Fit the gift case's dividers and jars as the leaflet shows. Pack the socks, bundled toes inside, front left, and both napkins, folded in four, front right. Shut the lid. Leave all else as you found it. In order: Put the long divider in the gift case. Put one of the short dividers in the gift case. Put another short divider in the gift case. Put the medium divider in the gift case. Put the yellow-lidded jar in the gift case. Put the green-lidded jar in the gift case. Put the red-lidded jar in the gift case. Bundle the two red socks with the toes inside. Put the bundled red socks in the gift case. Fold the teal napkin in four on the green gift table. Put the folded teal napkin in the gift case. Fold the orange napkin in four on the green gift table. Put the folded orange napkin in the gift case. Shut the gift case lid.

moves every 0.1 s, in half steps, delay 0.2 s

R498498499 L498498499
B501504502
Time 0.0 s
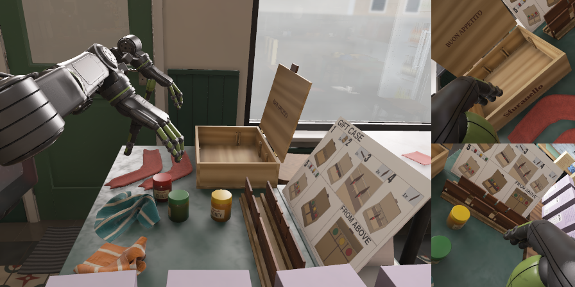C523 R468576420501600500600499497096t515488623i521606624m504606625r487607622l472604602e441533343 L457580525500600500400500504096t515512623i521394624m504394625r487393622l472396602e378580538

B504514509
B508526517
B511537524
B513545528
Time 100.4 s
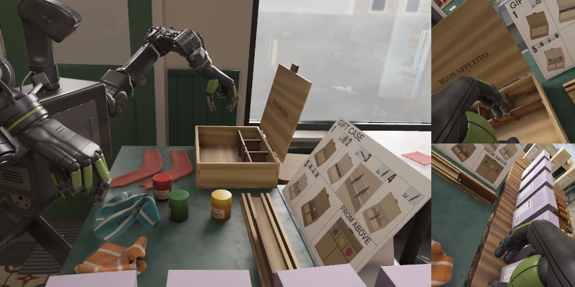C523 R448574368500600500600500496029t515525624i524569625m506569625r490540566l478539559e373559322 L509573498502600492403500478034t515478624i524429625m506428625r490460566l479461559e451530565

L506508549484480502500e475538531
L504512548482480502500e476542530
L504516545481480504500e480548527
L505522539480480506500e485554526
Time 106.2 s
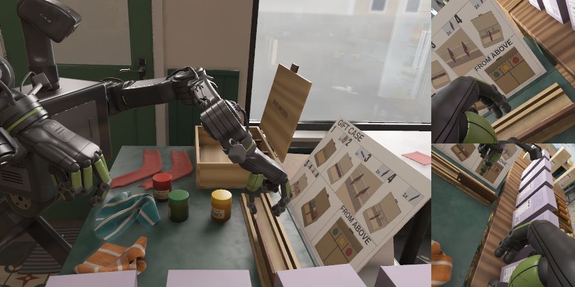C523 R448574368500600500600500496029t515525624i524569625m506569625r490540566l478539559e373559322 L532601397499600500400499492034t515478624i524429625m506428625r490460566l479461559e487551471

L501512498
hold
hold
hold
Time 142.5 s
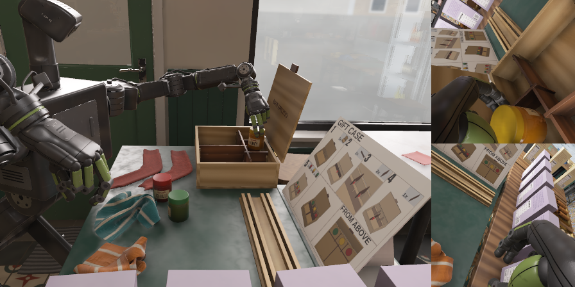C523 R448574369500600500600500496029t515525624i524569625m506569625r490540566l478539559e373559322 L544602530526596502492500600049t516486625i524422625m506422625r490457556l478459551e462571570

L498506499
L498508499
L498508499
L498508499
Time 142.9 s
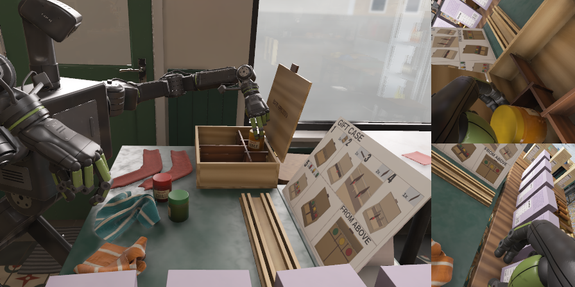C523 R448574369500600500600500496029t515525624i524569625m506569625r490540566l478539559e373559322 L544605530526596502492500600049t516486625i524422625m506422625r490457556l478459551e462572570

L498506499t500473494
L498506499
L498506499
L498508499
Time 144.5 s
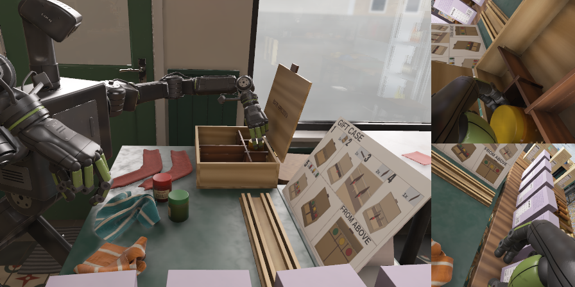C523 R448574369500600500600500496029t515525624i524569625m506569625r490540566l478539559e373559322 L544615530526597502492500600049t515486624i524422625m506422625r490457556l478459551e461574571

L498508499
L500508500
L500506500
L498506499
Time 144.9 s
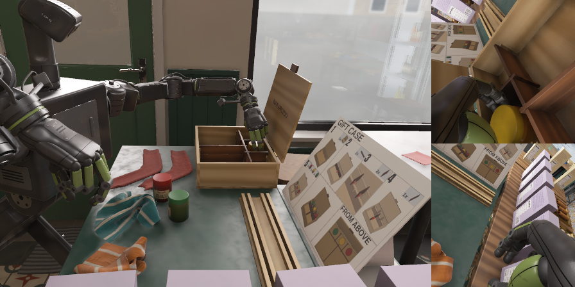C523 R448574369500600500600500496029t515525624i524569625m506569625r490540566l478539559e373559322 L544617530526597502492500600049t516486624i524421625m506422625r490457556l478459551e461574571

L497506498
L498508499
L500496500
hold
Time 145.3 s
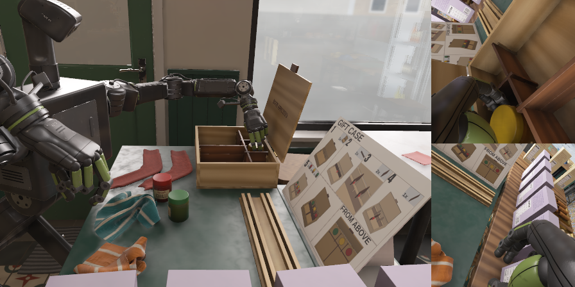C523 R448574368500600500600500496029t515525624i524569625m506569625r490540566l478539559e373559322 L544619530526596502492500600049t515486624i524422625m506422625r490457556l478459551e461574571

hold
hold
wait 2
L498498499t501486498i499507499m500507499
Lt500501500i500501500m500501500
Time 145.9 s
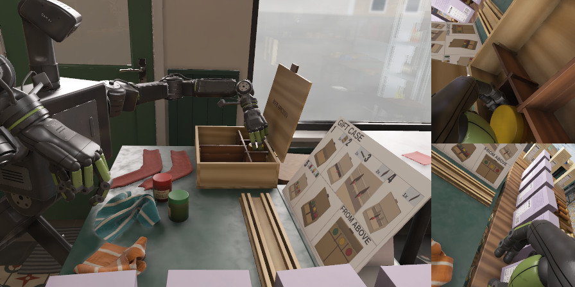C523 R448574368500600500600500496029t515525624i524569625m506569625r490540566l478539559e372559322 L544618530526597502492500600049t515486624i524421625m506422625r490457556l478459551e461574571

Lt500502500i500498500m500498500
Lt500503500i500496500m500496500
Lt500506500i500492500m500492500r500501502l500501501
Lr500500504l501503503
Lt500502500i500498500m500497500r500501504l501502505
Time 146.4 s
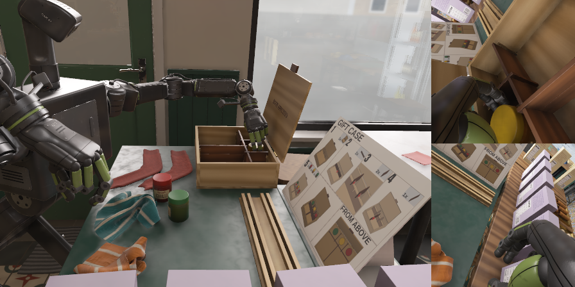C523 R448574368500600500600500496029t515525624i524569625m506569625r490540566l478539559e373559322 L544618530526596502492500600056t515489624i524418625m506418626r490457556l478459551e461574571

Lr500501503
Lr500503504
Lr500502505l500500502
Lr500501503
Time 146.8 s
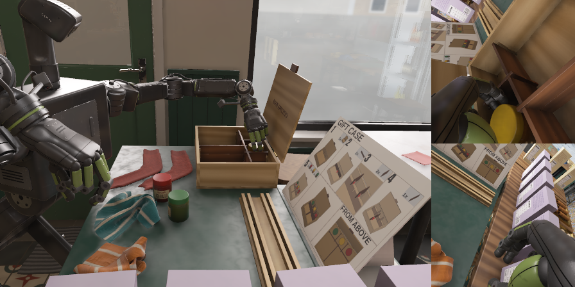C523 R448574369500600500600500496029t515525624i524569625m506569625r490540566l478539559e373559322 L544618530526596502492500600064t515493624i524414626m506415626r490458561l479461556e461574571

Lm500498499r500500502l500500502
hold
L498488499l501500502
L497470498
L496456499m500500501
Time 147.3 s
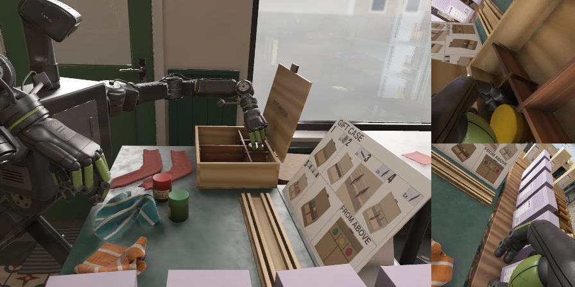C523 R448574369500600500600500496029t515525624i524569625m506569625r490540566l478539559e373559322 L544618530526597502492500600063t515493624i524414626m506415625r490460565l478461558e461574571

L497452501
L498462499
L498482499m500501500
hold
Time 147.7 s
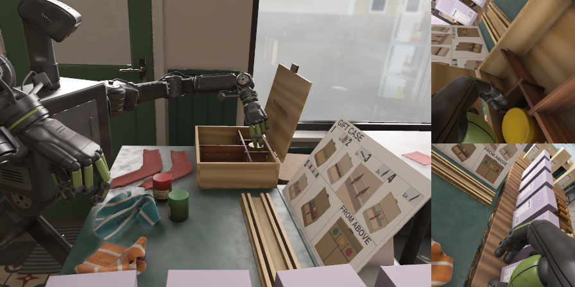C523 R448574368500600500600500496029t515525624i524569625m506569625r490540566l478539559e372559322 L543610530526596502492500600064t515493624i524414626m506413625r490460566l479461559e461573571

hold
hold
hold
L492494490t500510500i500490500m500490500
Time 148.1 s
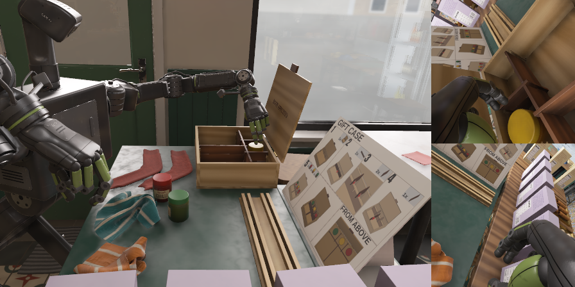C523 R448574368500600500600500496029t515525624i524569625m506569625r490540566l478539559e373559322 L543608530526596502492500600064t515493624i524414626m506414625r490460566l479461559e461573571

L484488480
L472480470m500492500
L462474459
L455470449
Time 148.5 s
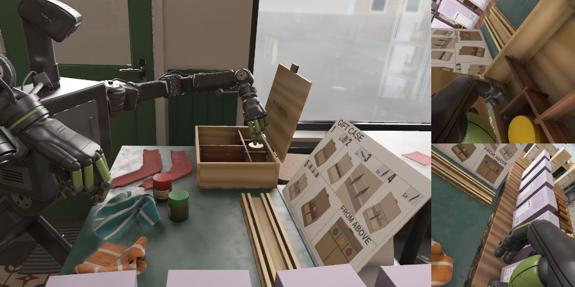C523 R448574369500600500600500496029t515525624i524569625m506569625r490540566l478539559e373559322 L541607527526597502492500600081t515501625i524405626m506405626r490460566l479461559e460572572

L452470442
L452478438500504500500
L453486433500506500500
L454492432499508502500
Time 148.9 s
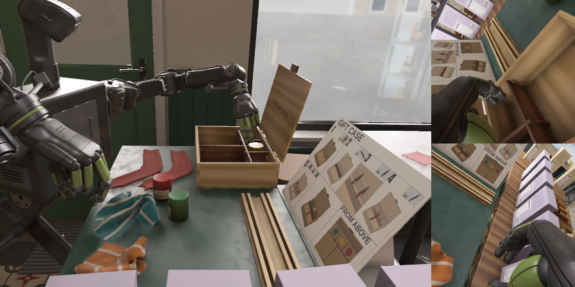C523 R448574368500600500600500496029t515525624i524569625m506569625r490540566l478539559e373559322 L531601516526596502493500600084t515503624i524404626m506404626r490460566l479461559e457571574

L454496432499510502500
L454500432500510500500
L453500429500510500500
L454498432499510502500e522498488
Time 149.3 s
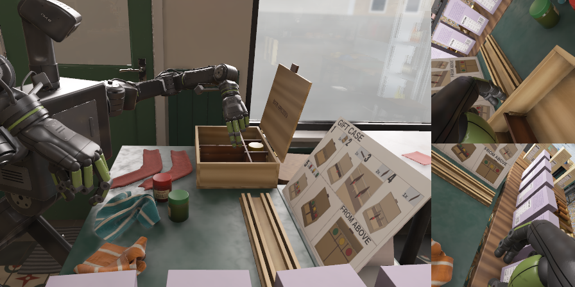C523 R448574368500600500600500496029t515525624i524569625m506569625r490540566l478539559e373559322 L520600501526597501499500600084t515503624i524404626m506404626r490460566l479461559e457571573

L454498432497510501500e521496485
L455498430498508499500
L455500430500508500500
L454498432500510500500
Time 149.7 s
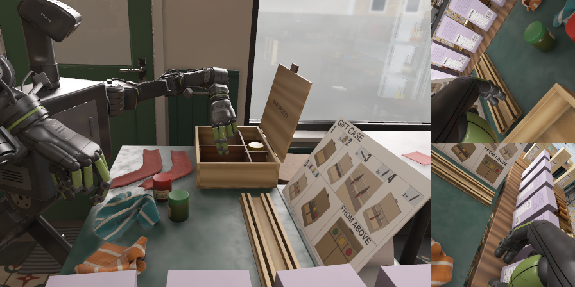C523 R448574368500600500600500496029t515525624i524569625m506569625r490540566l478539559e373559322 L510600486526597498506500600084t515503624i524404626m506404626r490460566l479461559e461571571

L454498432500510500500
L454498432500510500500
L454500432499510502500
L455500433499508502500e543494456
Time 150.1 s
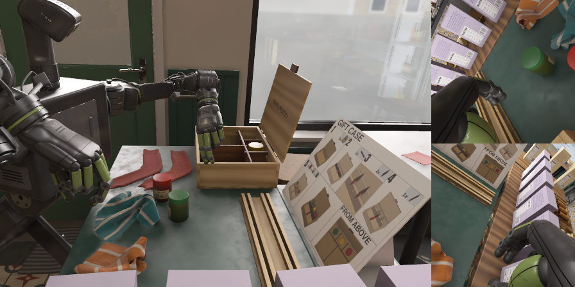C523 R448574368500600500600500496029t515525624i524569625m506569625r490540566l478539559e372559322 L500600470526596497513500599084t515503624i524404626m506404626r490460566l479461559e469572565

L454500432500508500500
L454500432498510499500
L454506434498508499500
L459516445500504500500
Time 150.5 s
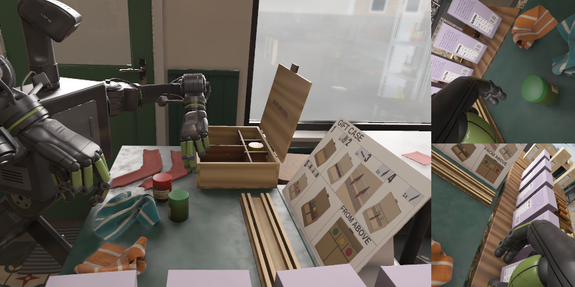C523 R448574368500600500600500496029t515525624i524569625m506569625r490540566l478539559e373559322 L490600455525597495520499598084t515503624i524404626m506404626r490460566l479461559e480572554

L463524457
L472522470
L480516482
L491506492
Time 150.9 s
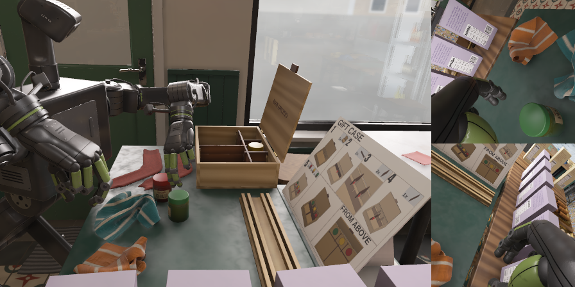C523 R448574368500600500600500496029t515525624i524569625m506569625r490540566l478539559e373559322 L481604443525597495523499597084t515503624i524404626m506404626r490460566l479461559e487573542

hold
hold
hold
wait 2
L499500504
